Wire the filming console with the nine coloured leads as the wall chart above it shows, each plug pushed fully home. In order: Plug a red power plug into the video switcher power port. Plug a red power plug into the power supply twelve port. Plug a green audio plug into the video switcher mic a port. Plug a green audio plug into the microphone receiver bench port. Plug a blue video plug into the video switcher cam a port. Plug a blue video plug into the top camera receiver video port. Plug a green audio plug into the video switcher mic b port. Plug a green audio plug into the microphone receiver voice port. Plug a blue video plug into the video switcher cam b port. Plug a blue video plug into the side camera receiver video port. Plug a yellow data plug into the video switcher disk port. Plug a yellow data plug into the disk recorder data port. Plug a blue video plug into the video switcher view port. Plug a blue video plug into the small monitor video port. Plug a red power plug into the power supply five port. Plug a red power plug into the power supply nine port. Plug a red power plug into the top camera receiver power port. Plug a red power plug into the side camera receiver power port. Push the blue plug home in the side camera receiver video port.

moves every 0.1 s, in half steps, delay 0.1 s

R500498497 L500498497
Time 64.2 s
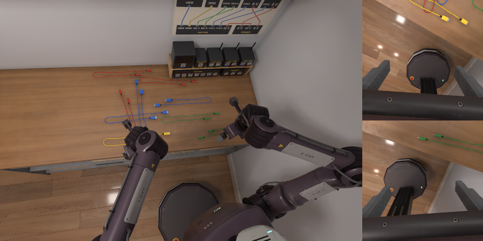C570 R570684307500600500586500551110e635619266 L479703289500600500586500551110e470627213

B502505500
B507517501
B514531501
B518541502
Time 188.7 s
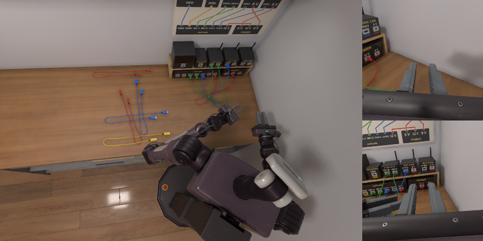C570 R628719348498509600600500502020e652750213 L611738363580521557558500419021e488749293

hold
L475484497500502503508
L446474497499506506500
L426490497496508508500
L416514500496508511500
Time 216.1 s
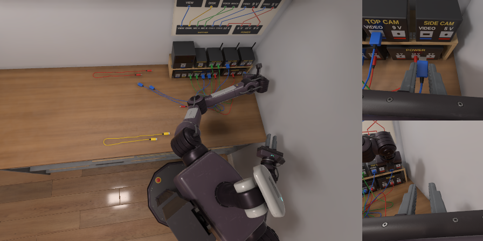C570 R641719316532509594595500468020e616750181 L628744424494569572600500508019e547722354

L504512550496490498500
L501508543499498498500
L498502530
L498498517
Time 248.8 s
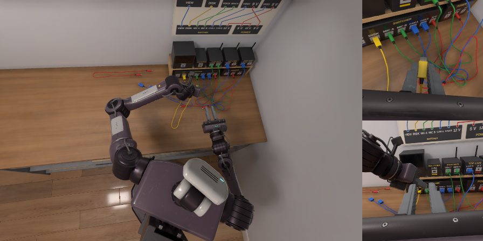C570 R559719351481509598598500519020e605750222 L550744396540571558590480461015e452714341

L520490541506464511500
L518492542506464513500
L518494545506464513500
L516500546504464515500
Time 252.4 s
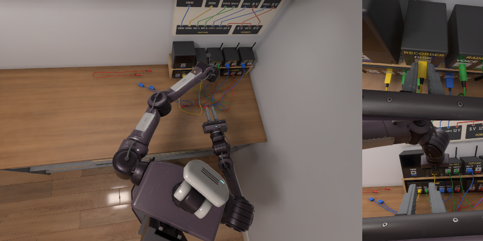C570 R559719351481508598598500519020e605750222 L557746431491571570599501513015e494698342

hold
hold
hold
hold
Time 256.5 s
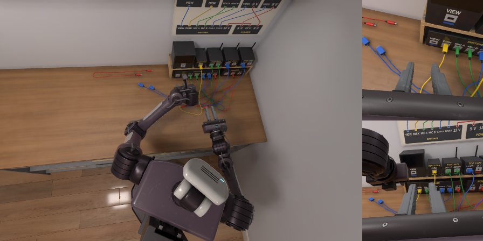C570 R559719351481508598598500519020e605750222 L519745393477570567594500533029e462743319

L414532489500464500500
L415534493498464501500
L417534502498464501500
L424536517500464500500
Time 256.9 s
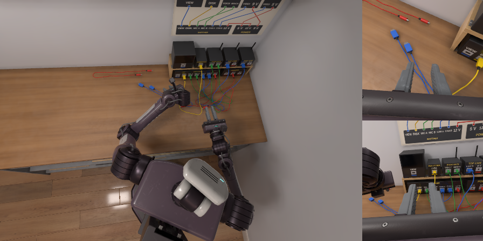C570 R559719351481508598598500519020e605750222 L500753392460571558582500557029e454745316

L434538532500464500500
L445538546500464500500
L457540552500466500500
L466542547500470500500
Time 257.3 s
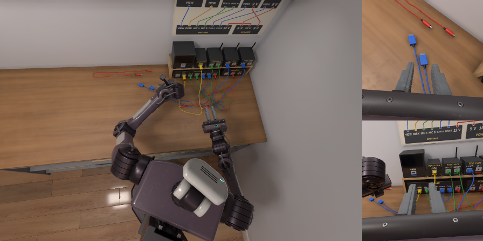C570 R559719351481509598598500519020e605750222 L487762402445571545563500578029e452740321

L473542534500474500500
L481538518500482500500
L489532506500492500500
L496518501
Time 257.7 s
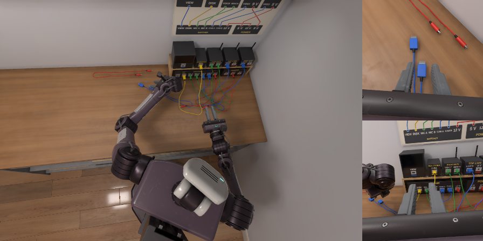C570 R559719351481509598598500519020e605750222 L483771407439571536551501586029e453737325

hold
L500500497500500500500
hold
L499500498
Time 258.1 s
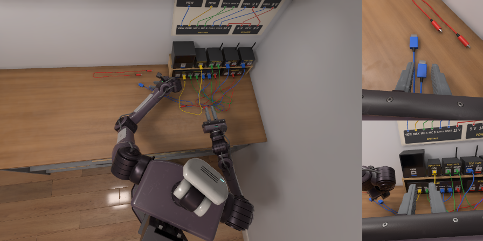C570 R559719351481509598598500519020e605750222 L482772407439571536551501586029e453737325

L494514502502498499500
L490532503
L492536503500498500500
L494530502
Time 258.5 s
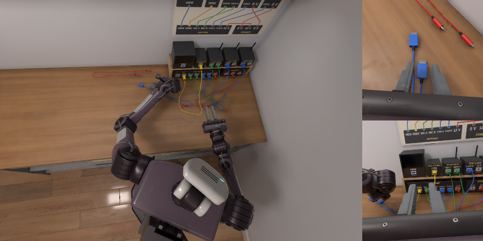C570 R558719351481509598598500519020e605750222 L481778408439571535550500587029e453737325

L497518500
L499510498
L500504497
L500500497
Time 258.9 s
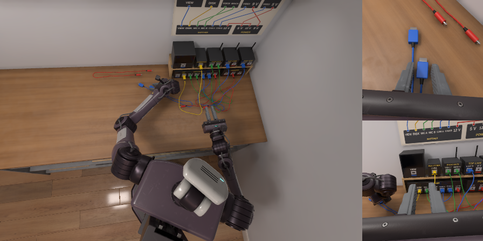C570 R559719351481509598598500519020e605750222 L481781409439571535550500587029e453737325

L500498497500500500471
hold
hold
hold
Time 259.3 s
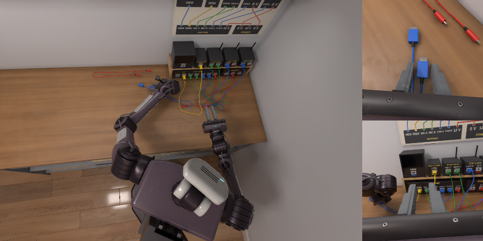C570 R559719351481509598598500519020e605750222 L481781409439571535550500587020e453737325

hold
hold
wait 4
L502498499
hold
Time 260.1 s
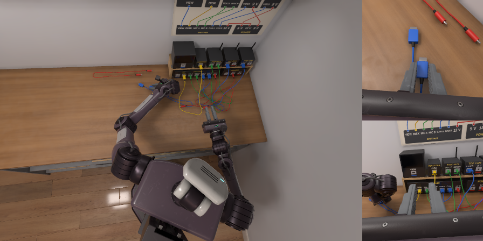C570 R559719351481509598598500519020e605750222 L481781409439571535550500587019e453737325

hold
hold
hold
hold
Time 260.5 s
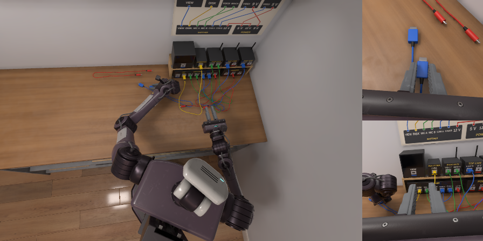C570 R559719351481509598598500519020e605750222 L481781409439571535550500587019e453737325

hold
hold
hold
hold
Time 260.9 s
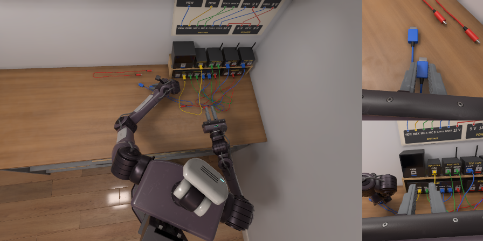C570 R559719351481509598598500519020e605750222 L481781409439571535550500587019e453737325

hold
hold
hold
L499478496502502499500
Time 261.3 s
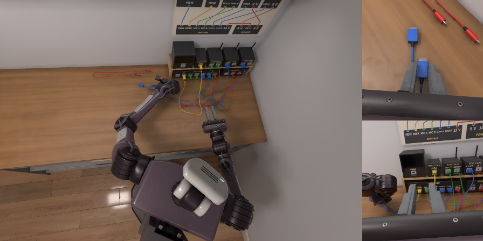C570 R559719351481509598598500519020e605750222 L481781409439571535550500587019e453737325

L501458494503508500500
L510450497501516502500
L524452499500524500500
L542460498500532500500
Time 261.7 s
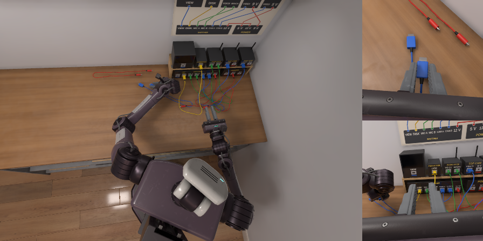C570 R558719351481508598598500519020e605750222 L484771408443571543560499580019e450737324

L557470495500536500500
L566478493500536500500
L571482492500536500500e516498508
L573488493500538500500e517496509
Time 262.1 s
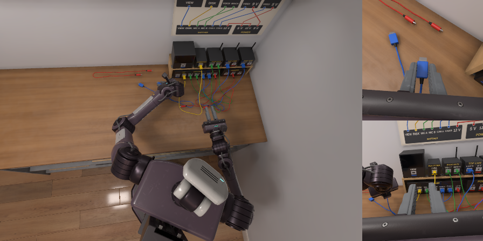C570 R559719351481508598598500519020e605750222 L497766408457570556579500561019e451737324

L572492494500536500500
L572494497500536500500
L571498500500536500500
L569508509500536500500
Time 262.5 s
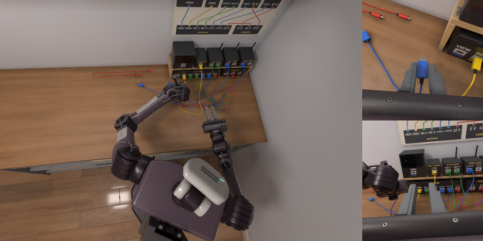C570 R559719351481509598598500519020e605750222 L514765407474570566593500537019e454735327

L562520520500536500500
L545530534499532498500
L526538543500524497500
L510530545
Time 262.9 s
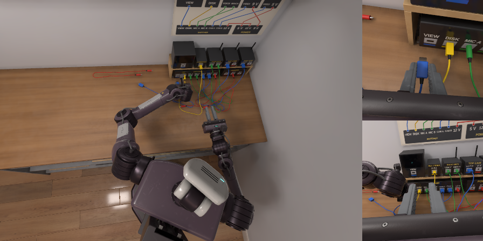C570 R559719351481509598598500519020e605750222 L524772415490570570599500514019e453727333

L503518539
L501508527
L500500516
L498498507
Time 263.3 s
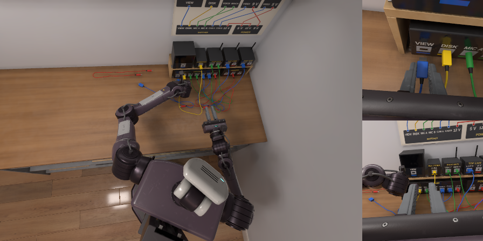C570 R559719351481509598598500519020e605750222 L524775421491570570599500513019e455725335

hold
hold
hold
L499494506
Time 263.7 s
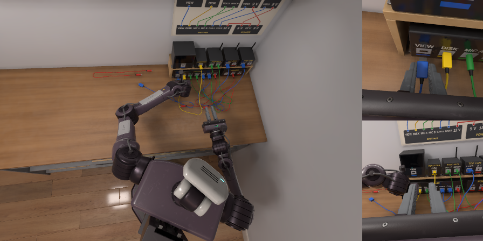C570 R559719351481509598598500519020e605750222 L524775422491570571599500513019e456725336

L497492512
L497492512
L497496510
L499498511
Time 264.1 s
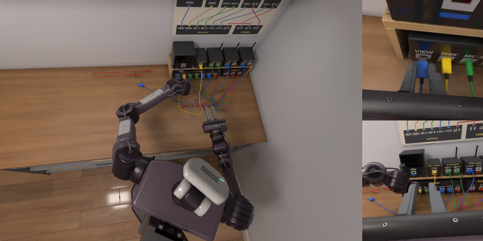C570 R559719351481509598598500519020e605750222 L524774425491570570599500513019e457724336

L498498514
L497500518e510486510
L496500524
L496500521
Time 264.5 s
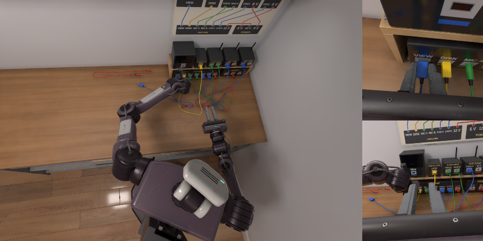C570 R559719351481508598598500519020e605750222 L524774427491571570599500513019e458722337

hold
L498498504
L499498496
hold
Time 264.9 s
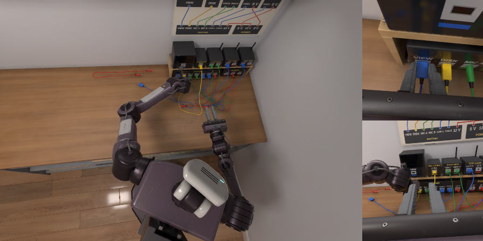C570 R559719352481509598598500519020e605750222 L524774427491571570599500513019e458722337

hold
L499496496
hold
L499498496500500500510
hold
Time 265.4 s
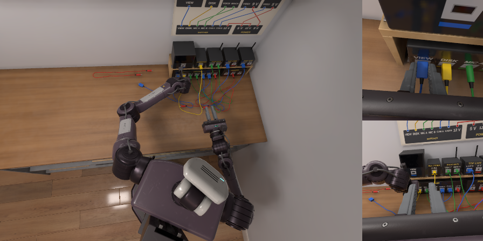C570 R559719351481509598598500519020e605750222 L524774427491570571599500513019e457722337

hold
hold
hold
hold
L500496497
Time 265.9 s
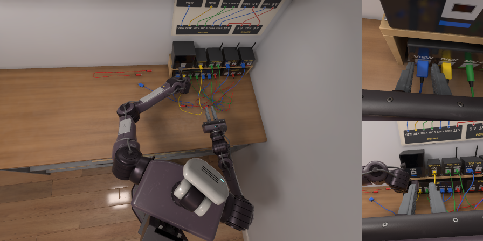C570 R559719351481509598598500519020e605750222 L524774427491570571599500513029e457722337

L500486487
L500472474
L500460459500496500500
L497456448500490500500
